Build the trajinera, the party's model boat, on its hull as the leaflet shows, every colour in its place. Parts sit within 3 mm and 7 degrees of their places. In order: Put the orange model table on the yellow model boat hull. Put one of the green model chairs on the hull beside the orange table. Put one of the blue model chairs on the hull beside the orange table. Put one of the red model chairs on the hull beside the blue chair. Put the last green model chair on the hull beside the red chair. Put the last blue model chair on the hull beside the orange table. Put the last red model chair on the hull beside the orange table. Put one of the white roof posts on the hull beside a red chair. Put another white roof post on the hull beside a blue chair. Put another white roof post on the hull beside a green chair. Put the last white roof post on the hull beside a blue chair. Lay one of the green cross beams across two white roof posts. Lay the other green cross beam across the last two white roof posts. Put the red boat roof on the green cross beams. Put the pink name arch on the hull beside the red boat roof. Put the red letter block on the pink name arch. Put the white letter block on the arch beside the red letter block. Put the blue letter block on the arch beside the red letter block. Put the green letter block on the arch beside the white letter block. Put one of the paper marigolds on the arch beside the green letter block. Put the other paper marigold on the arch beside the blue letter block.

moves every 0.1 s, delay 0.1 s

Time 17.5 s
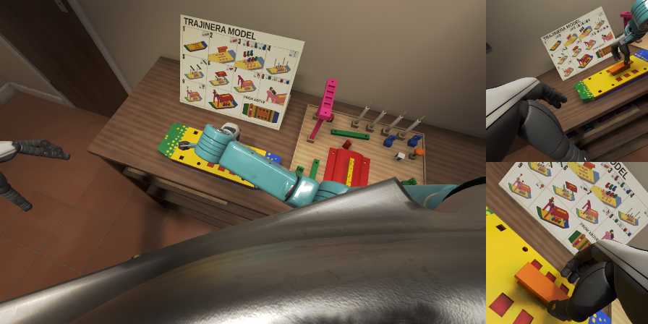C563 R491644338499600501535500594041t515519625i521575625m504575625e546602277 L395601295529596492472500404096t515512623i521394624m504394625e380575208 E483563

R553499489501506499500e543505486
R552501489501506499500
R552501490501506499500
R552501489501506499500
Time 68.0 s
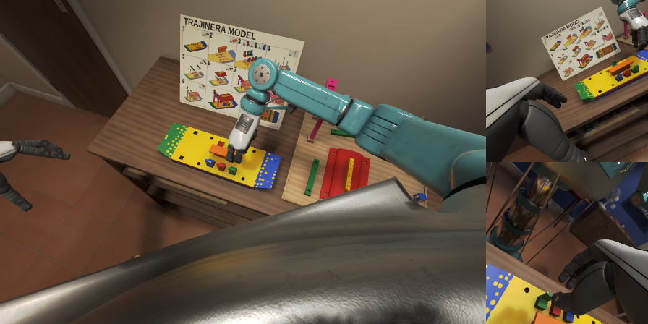C563 R499631326493600498442494419018t515530624i521563625m504563625e570582308 L395601295529596492472500404096t515512623i521394624m504394625e380575208 E483563

R521509509500520500500
R521509508500520500500
R522508508500520500500e529498487
R523508507500520500500
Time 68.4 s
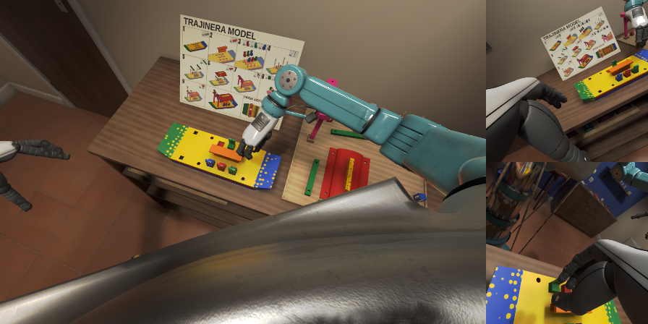C563 R508634329493600500421494439018t515530624i521563625m504563625e582583302 L395601295529596492472500404096t515512623i521394624m504394625e380575208 E483563

R524508506500519500500
R524508505500519500500
R524507505500520500500
R525507504500520500500
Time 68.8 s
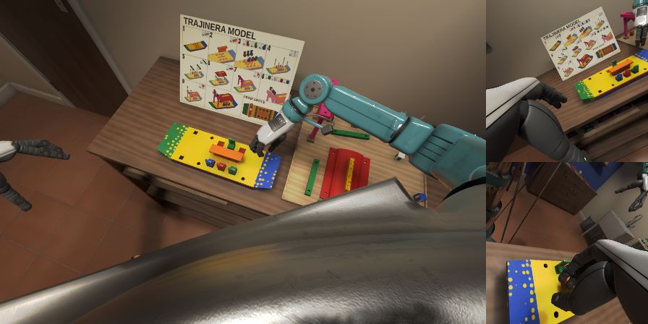C563 R518637332493600501407494464018t515530624i521563625m504563625e594582295 L395601295528596492472500404096t515512623i521394624m504394625e380575208 E483563

R526507504500520500500
R526506503500520500500
R527506502500520500500
R527505501500520500500
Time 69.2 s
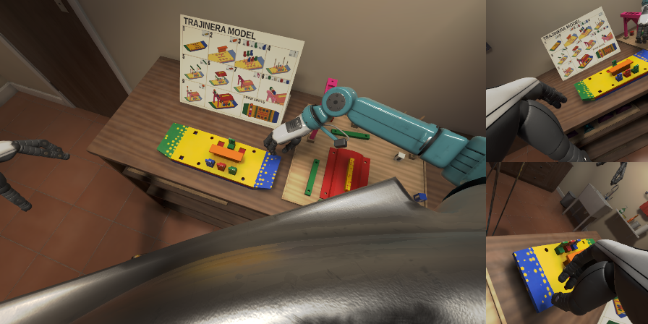C563 R529640334494600503400494493018t515530624i521563625m504563625e604579287 L395601295528596492472500404096t515512623i521394624m504394625e380575208 E483563

R528505500499520500500
R529505500499519500500
R530504499500519500500
R530504498500520500500
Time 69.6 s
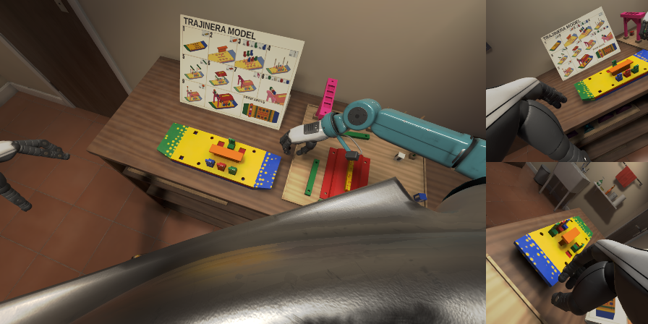C563 R541642334495600504403494522018t515530624i521563625m504563625e613574279 L395601295529596492472500404096t515512623i521394624m504394625e380575208 E483563

R531503497500520500500
R532503496500520500500
R533503495500520500500
R534502494500520500500
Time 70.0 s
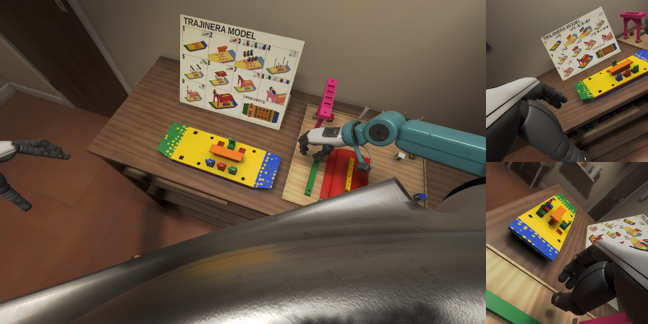C563 R554644333496600505413494549018t515530624i521563625m504563625e620565272 L395601295529596492472500404096t515512623i521394624m504394625e380575208 E483563

R534501493500520500500
R535501492500520500500
R536501492499520500500e503503462
R538501492499520500500
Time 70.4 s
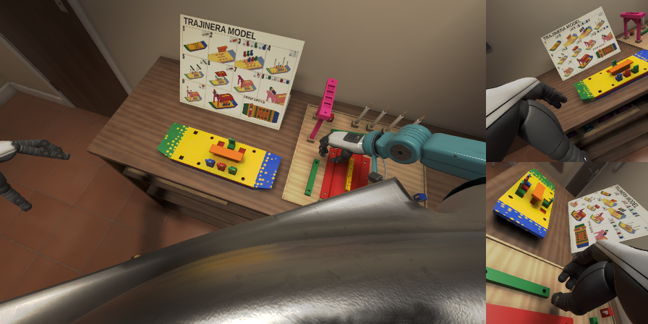C563 R568644330497600506431494572018t515530624i521563625m504563625e625560263 L395601295529596492472500404096t515512623i521394624m504394625e380575208 E483563

R539500493499520499500
R540498495500520499500
R541497496500520499500
R542496498500520500500
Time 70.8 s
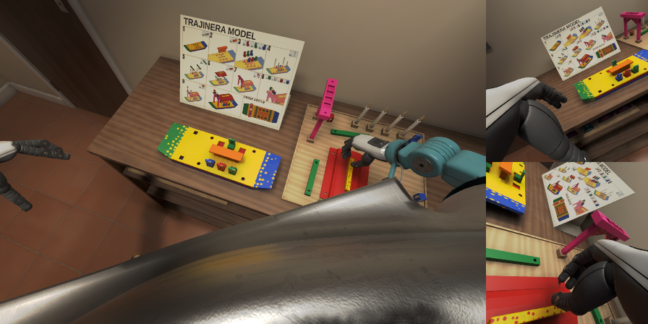C563 R585644327499600506454494589018t515530624i521563625m504563625e624562247 L395601295529596492472500404096t515512623i521394624m504394625e380575208 E483563

R543495501500520500500
R544494505500520500500
R545492508500520500500
R547489512500520500500
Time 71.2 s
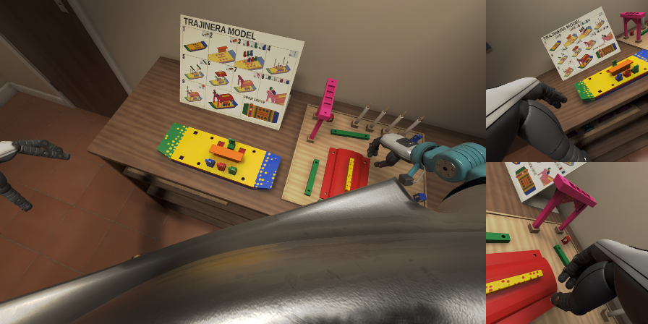C563 R603642327500600506482494598018t515530624i521563625m504563625e622564237 L395601295529596492472500404096t515512623i521394624m504394625e380575208 E483563

R550487516500520500500
R550485521500518500500
R548482526500516500500
R546481529500515500500
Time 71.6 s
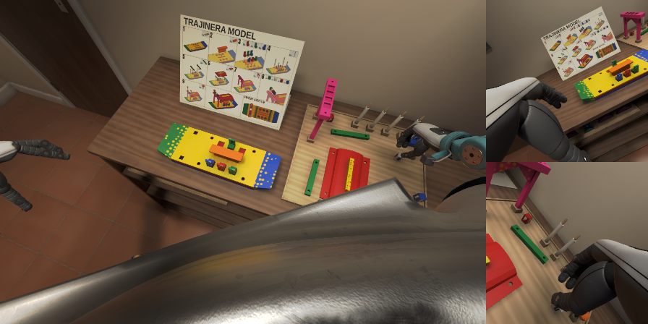C563 R623636333501600505510495599018t515530624i521563625m504563625e622565239 L395601295528596492472500404096t515512623i521394624m504394625e380575209 E483563

R544480532500513500500
R541488534500511500500
R539500535500510499500
R533516529500508499500
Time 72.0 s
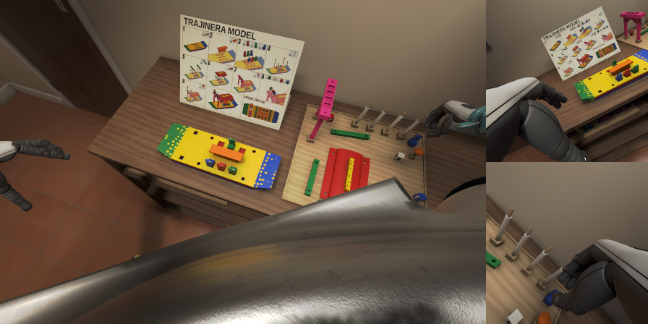C563 R642629346501600505529495596018t515530624i521563625m504563625e625562252 L395601295528596492472500404096t515512623i521394624m504394625e380575209 E483563

R523532520500506499500
R513540511
R505537505
R501526502
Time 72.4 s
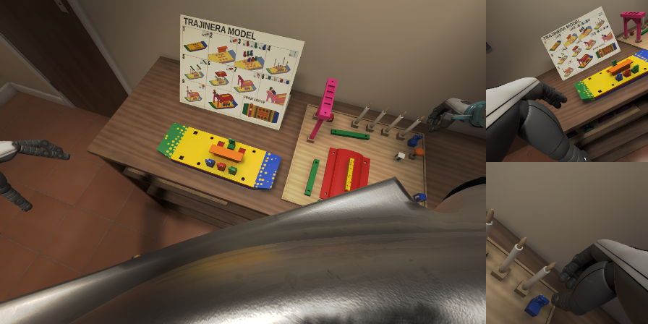C563 R653640355501600504538496592018t515531624i521563625m504563625e621566267 L395601295528596492472500404096t515512623i521394624m504394625e380575208 E483563

R499513500
R499504500
hold
hold
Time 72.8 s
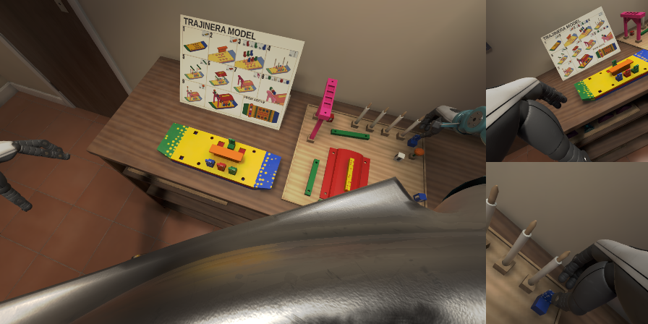C563 R653647356502600504538495593018t515530624i521563625m504563625e618570271 L395601295528596492472500404096t515512623i521394624m504394625e380575208 E483563

R500507500t500498500i500501500m501502500
R501513499
R500515500m500501500
R500514500
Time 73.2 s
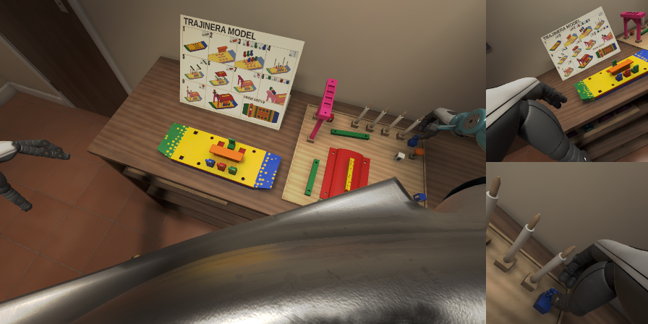C563 R653650355502600504538495593021t515529624i521564625m504565625e617572272 L395601295528596492472500404096t515512623i521394624m504394625e380575208 E483563

R500508500
hold
R500500500
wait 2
Rt500506500i500496500m500495500
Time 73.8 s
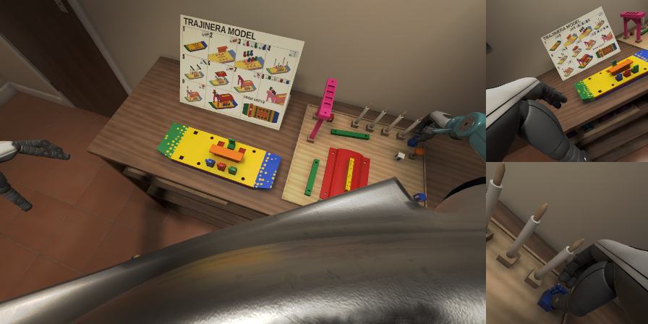C563 R653653355502600504538495593021t515529624i521564625m504565625e615574274 L395601295528596492472500404096t515512623i521394624m504394625e380575208 E483563

hold
Rm500495500
Rt500505500i500496500m500495500
Rt500505500i500496500m500495500
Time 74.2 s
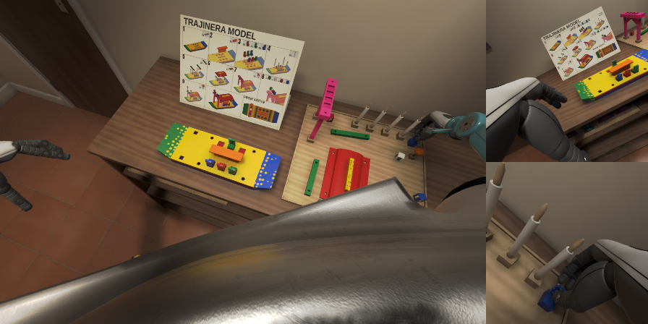C563 R653653355502600504538495593011t515534624i521560625m504560625e615574274 L395601295528596492472500404096t515512623i521394624m504394625e380575208 E483563

Rt500505500i500496500m500494500
Rt500505500i500496500m500494500
Rt500500499m500499499
Rt500506498i500498499m500499499
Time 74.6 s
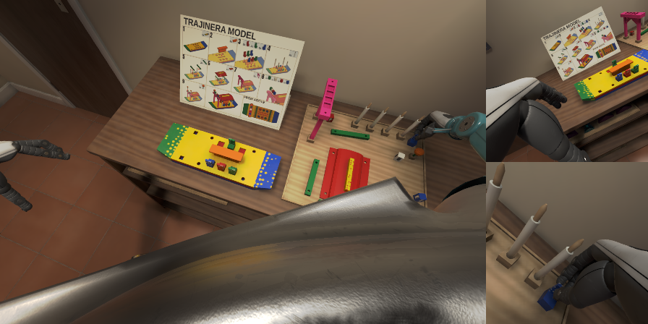C563 R653653355502600505538495593003t515537625i521557626m504554626e615574274 L395601295528596492472500404096t515512623i521394624m504394625e380575208 E483563

Rt501511496i499495498m501498498
Rt501515495i499494497m501496498
Ri499493497
R500491500i500492497m500495498
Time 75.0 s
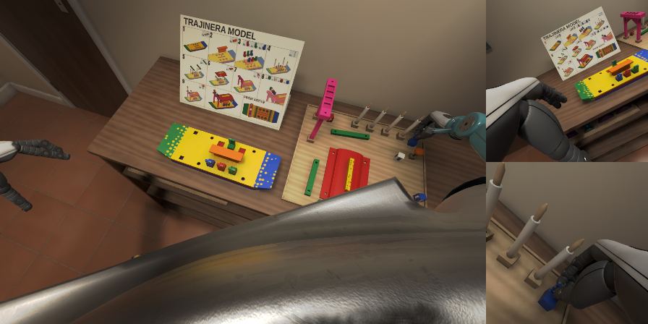C563 R653653355502600504538495593001t515539624i521556625m504555625e615574274 L395601295528596492472500404096t515512623i521394624m504394625e380575208 E483563

R500475500
R497459499
R493450497
R485448496
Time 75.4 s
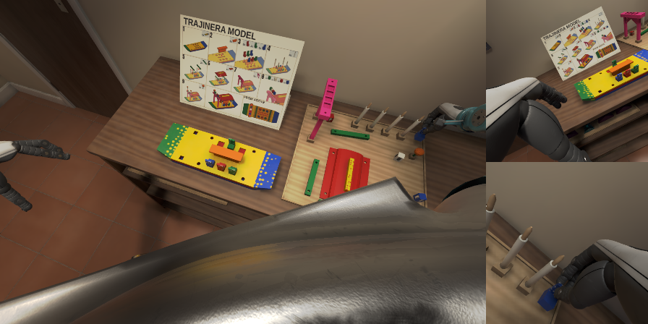C563 R653641355502600505538495593001t515539624i521556625m504555626e620568269 L395601295528596492472500404096t515512623i521394624m504394625e380575208 E483563

R477451495500500501500
R467458492
R459467489
R453479486
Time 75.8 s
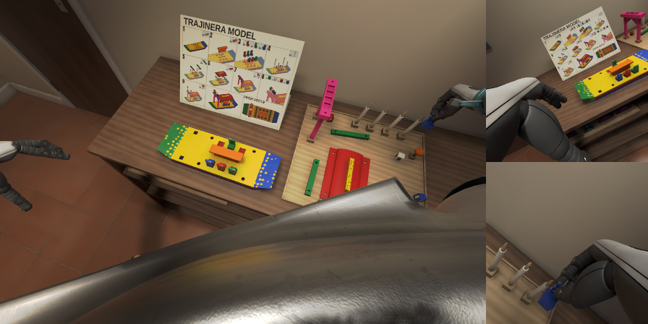C563 R642622352502600505538495592001t515539624i521556625m504555626e626559258 L395601295528596492472500404096t515512623i521394624m504394625e380575208 E483563

R449491486
R447500486
R446504487e495511494
R445506488
